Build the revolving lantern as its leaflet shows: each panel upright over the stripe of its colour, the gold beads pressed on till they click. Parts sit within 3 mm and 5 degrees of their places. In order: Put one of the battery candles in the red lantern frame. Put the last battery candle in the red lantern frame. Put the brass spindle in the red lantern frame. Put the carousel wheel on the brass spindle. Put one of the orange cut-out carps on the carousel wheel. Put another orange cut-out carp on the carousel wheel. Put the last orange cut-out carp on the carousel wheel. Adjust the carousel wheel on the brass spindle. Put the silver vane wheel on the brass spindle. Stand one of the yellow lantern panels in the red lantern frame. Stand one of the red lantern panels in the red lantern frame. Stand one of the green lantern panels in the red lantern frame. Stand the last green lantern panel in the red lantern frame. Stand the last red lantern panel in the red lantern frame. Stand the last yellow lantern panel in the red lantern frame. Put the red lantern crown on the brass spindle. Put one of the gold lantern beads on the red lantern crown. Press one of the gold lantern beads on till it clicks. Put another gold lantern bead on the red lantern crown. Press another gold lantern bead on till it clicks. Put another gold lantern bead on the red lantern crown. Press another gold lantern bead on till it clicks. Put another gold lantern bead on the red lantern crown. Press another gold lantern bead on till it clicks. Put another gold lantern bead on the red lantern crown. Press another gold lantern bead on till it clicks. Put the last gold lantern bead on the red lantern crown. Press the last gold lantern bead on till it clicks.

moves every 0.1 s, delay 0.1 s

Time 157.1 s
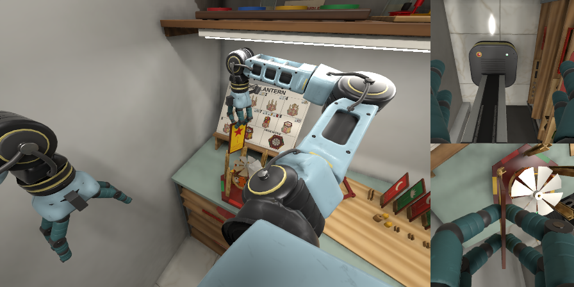C539 R525584386509600502551497414000t519494630i519507630m481507630r481494630e575535332 L436587294500600500550500587112t519566631i519434631m481434631r481566631e412545222 E440539

R501539499
R501542499
R501544499
R500544498
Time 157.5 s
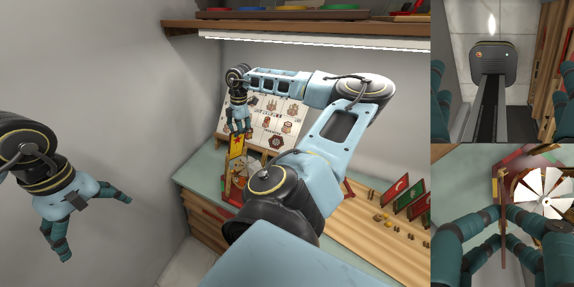C539 R525597387509600502552497415000t519494630i519507630m481507630r481494630e575536332 L436587294500600500550500587112t519566631i519434631m481434631r481566631e412545222 E440539

R501544498t500522487i500465472
R501543498
R501542498
R501535498
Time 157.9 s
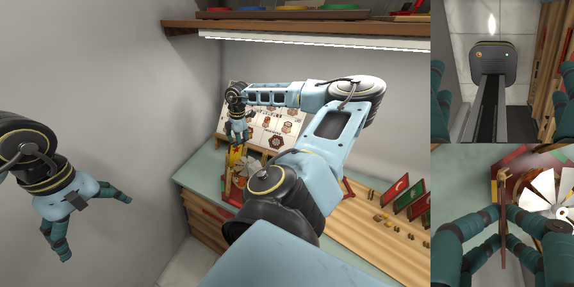C539 R525611387509600502552497415000t519494630i519507630m481507630r481494630e573538334 L436587294500600500550500587112t519566631i519434631m481434631r481566631e412545222 E440539

R501528498
R501520498
R501514498
R501509498
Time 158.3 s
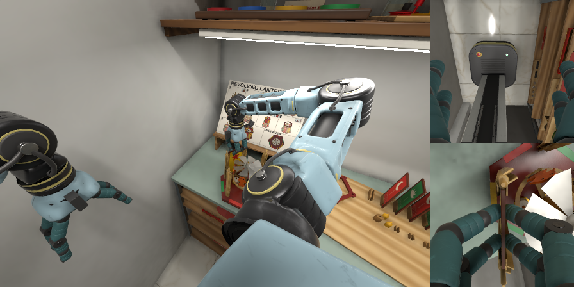C539 R525620386508600502552497415000t519494630i519507630m481507630r481494630e572539335 L436587294500600500550500587112t519566631i519434631m481434631r481566631e412545222 E440539

hold
hold
hold
hold
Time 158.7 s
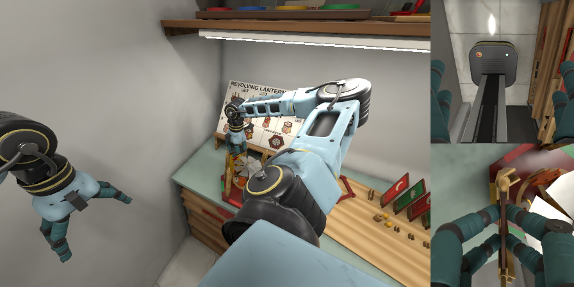C539 R525622386508600502552498415000t519493631i519508630m481508630r481493631e572539335 L436587294500600500550500587112t519566631i519434631m481434631r481566631e412545222 E440539

Rt500512494i500480488m500480488r500519489
Rt500501500i500501500m500501500r500501500
Rt500498500i500502500m500502500r500498500
Rt500496500i500504500m500504500r500496500
Rt500496500i500504500m500504500
Rt500497500i500503500
R500499499i500501500m500501500r500498500 L500499498
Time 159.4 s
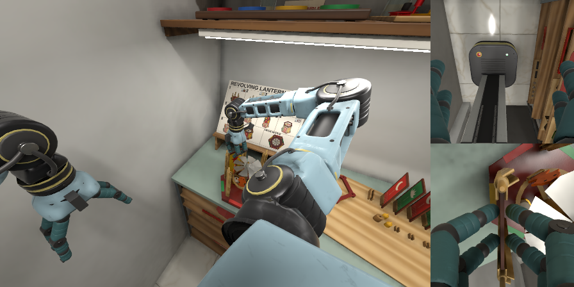C539 R525622386508600502552497415008t519488631i519513631m481513631r481489631e572539335 L436587294500600500550500587112t519566631i519434631m481434631r481566631e412545222 E440539

Rt500499500r500498500
R500494500t500498500i500501500m500501500r500498500
R501485500500499500500r500498500e503502498
R504473503500497500500
R508460506500494500500
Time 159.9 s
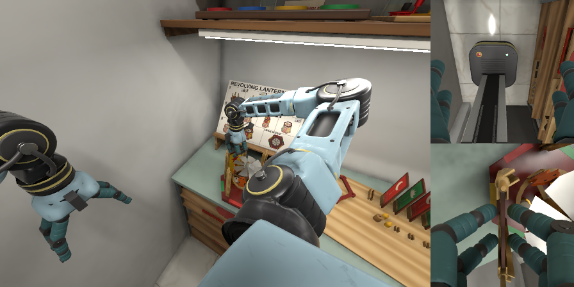C539 R525620387508600502553497415010t519487631i519513631m481513631r481487631e573539335 L436587294500600500550500587112t519566631i519434631m481434631r481566631e412545222 E440539

R513457512500490500500t500496500i500504500m500504500r500496500
R520462518500485500500
R524473524500481500500
R528483528500478500500r500498500
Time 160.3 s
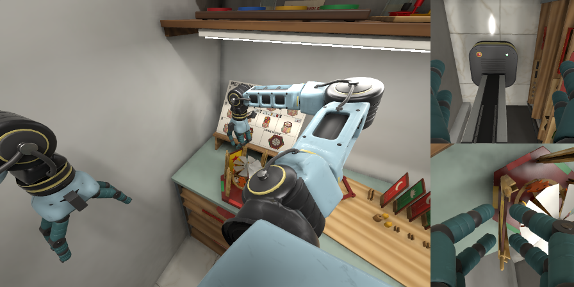C539 R529608391508600503562498422017t519483631i519516631m481516631r481484631e574538333 L435587294500600500550500587112t519566631i519434631m481434631r481566631e412545222 E440539

R529494529500478499500
R528504527500479499500
R524510523500481499500
R519511517501485500500
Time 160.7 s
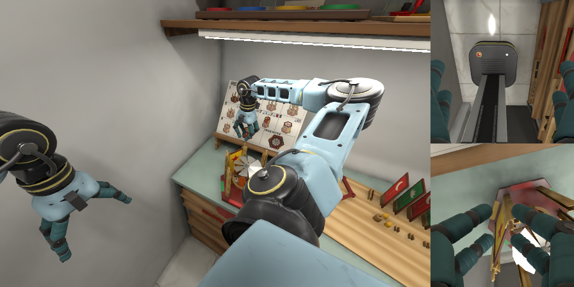C539 R537606400507600504578497438018t519483631i519517631m481517631r481483631e574539334 L435587294500600500550500587112t519566631i519434631m481434631r481566631e412545222 E440539

R513509511501490500500
hold
R503502502
hold
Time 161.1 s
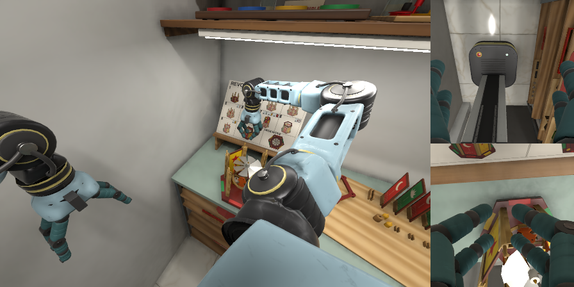C539 R541609404506600505585497447018t519483631i519517631m481517631r481482631e573540335 L435587294500600500550500587112t519566631i519434631m481434631r481566631e412545222 E440539

hold
hold
B499500499
B495498492
B486495480
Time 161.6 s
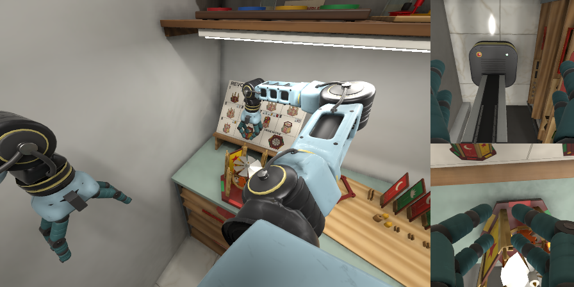C539 R541609405507600505585497447018t519483631i519517631m481517631r481482631e574540334 L436587294500600500550500587112t519566631i519434631m481434631r481566631e413545222 E440539

R503499498 B476492465
B467489451
B459487439
B453485431
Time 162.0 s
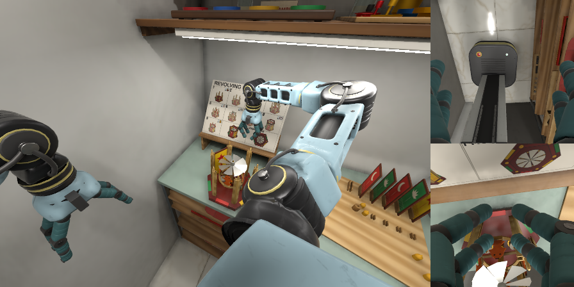C539 R543609404507600505585497447019t519483631i519517631m481517631r481482631e580540332 L437587294500600500550500587112t519566631i519434631m481434631r481566631e416544224 E440539

B449485426
B448485424
B449485425
B452485430
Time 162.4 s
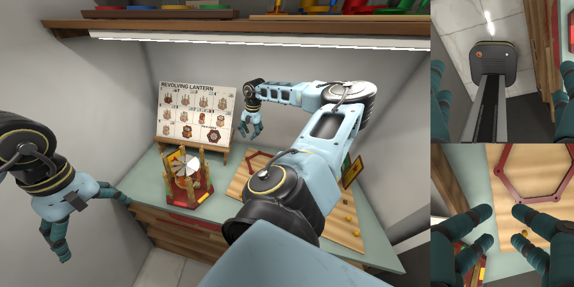C539 R541609404507600505585497447019t519483631i519517631m481517631r481482631e579540332 L436587294500600500550500587112t519566631i519434631m481434631r481566631e414545223 E440539

B458487438
B465489448
B474492461
B484495476
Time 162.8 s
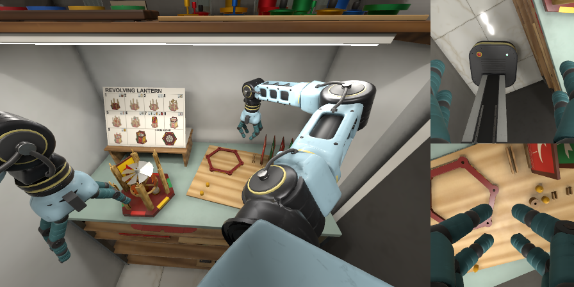C539 R540609404506600505585497447019t519483631i519517631m481517631r481482631e574540334 L435587294500600500550501587112t519566631i519434631m481434631r481566631e412545222 E440539

hold
hold
hold
hold
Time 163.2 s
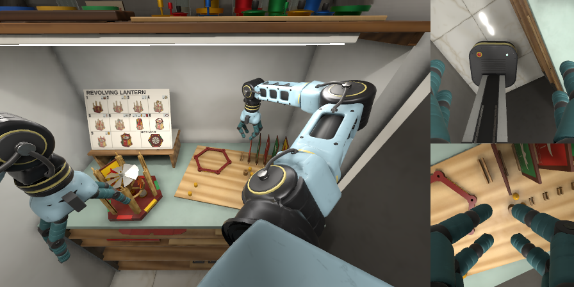C539 R541609405507600505585497447019t519483631i519517631m481517631r481482631e574540335 L435587294500600500550500587112t519566631i519434631m481434631r481566631e413545222 E440539

hold
hold
hold
hold
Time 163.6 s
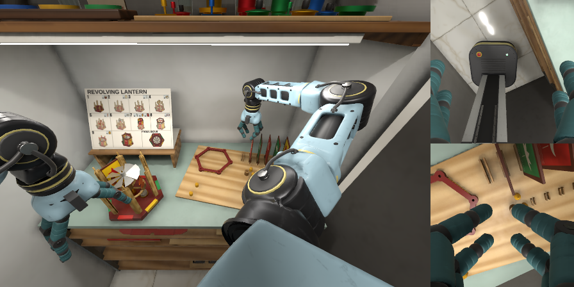C539 R541609405507600505585497447019t519483631i519517631m481517631r481482631e573540335 L435587294500600500550500587112t519566631i519434631m481434631r481566631e412545222 E440539

hold
hold
hold
R505502502500497500500
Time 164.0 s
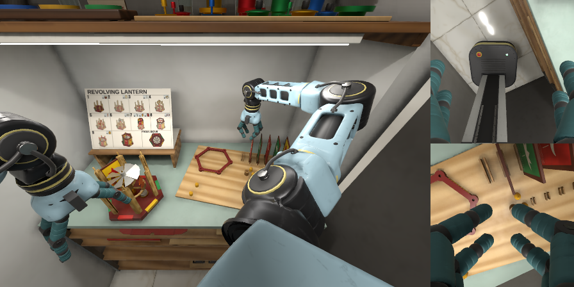C539 R541609405507600505585497447019t519483631i519517631m481517631r481482631e573540335 L435587294500600500550500587112t519566631i519434631m481434631r481566631e412545222 E440539

R509505507500493500500
R514510514500487500500
R519513520500482500500
R522515524501480500500
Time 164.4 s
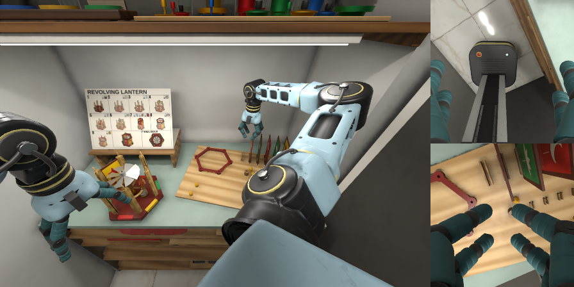C539 R544611408506600505589497454019t519483631i519517631m481517631r481482631e572542336 L435587294500600500550500587112t519566631i519434631m481434631r481566631e412545222 E440539

R523516524501479500500
R520513520501482500500
R516510514501486499500
R510506508
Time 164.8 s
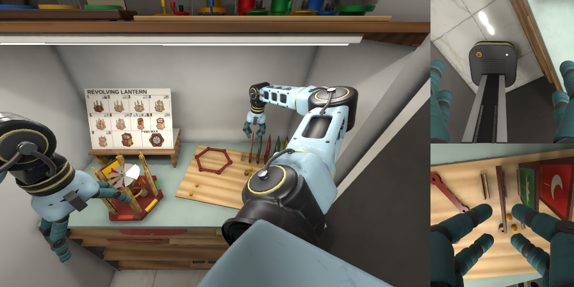C539 R550616415504600506597497474019t519483631i519517631m481517631r481482631e569545339 L435587294500600500550500587112t519566631i519434631m481434631r481566631e412545222 E440539

R505502503
R502500500501498500500
hold
hold
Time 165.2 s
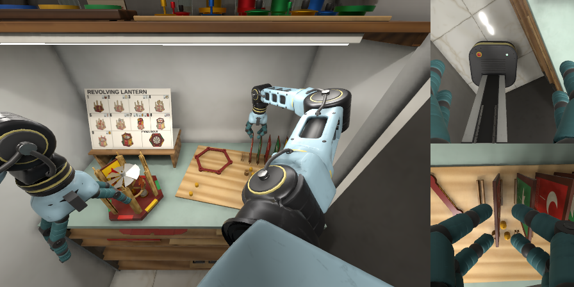C539 R552617417505600507598497479019t519483631i519517631m481517631r481482631e569546340 L435587294500600500550500587112t519566631i519434631m481434631r481566631e412545222 E440539

hold
R498503500
R496508501
R495513502
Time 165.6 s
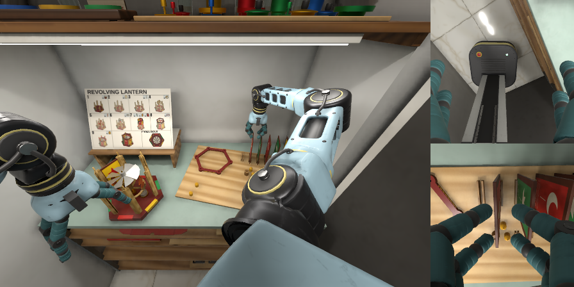C539 R552618417505600508598497479019t519483631i519517631m481517631r481482631e569546340 L435587294500600500550500587112t519566631i519434631m481434631r481566631e412545222 E440539

R496516501
R498518500
R499517499500500500500
R500511498
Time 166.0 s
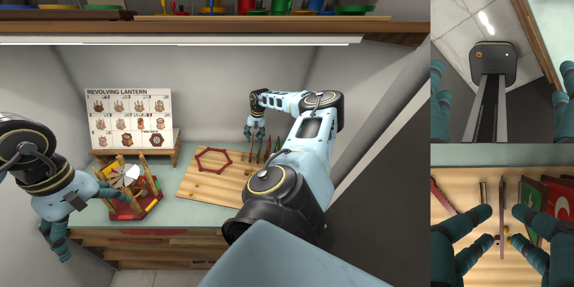C539 R551624418505600507598497479019t519483631i519517631m481517631r481482631e567548342 L435587294500600500550500587112t519566631i519434631m481434631r481566631e412545222 E440539

R501506498t500504500i500496500m500496500r500505500
hold
Rt500504500m500496500
Rt500504500i500496500m500496500r500505500
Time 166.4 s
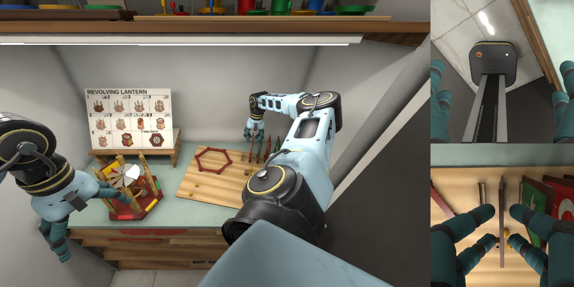C539 R551626418505600507598497479012t519486631i519514631m481514631r481487631e567549342 L435587294500600500550500587112t519566631i519434631m481434631r481566631e412545222 E440539

Rt500504500i500496500m500496500r500505500
Rt500504500i500496500m500496500r500505500
Rt500504500i500496500m500496500r500505500
Rt500504500i500496500m500496500r500505500
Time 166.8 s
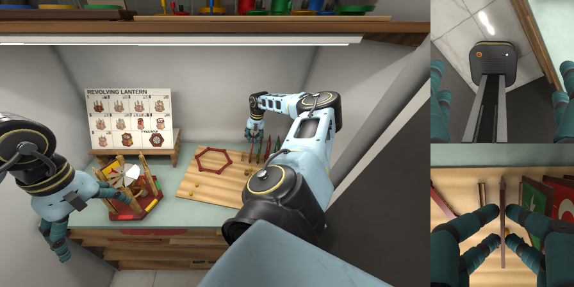C539 R551626418505600507598497479003t519491631i519510631m481510631r481491631e567549342 L435587294500600500550500587112t519566631i519434631m481434631r481566631e412545222 E440539

Rt500504500i500496500m500501500r500501500
Rt500504498i500492497m500492497r500508496
Rt500514492i500478487m500477487r500523486
Rt500522485i500466475m500465475r500534475
R500497498t500523484i500465473m500464473r500535473
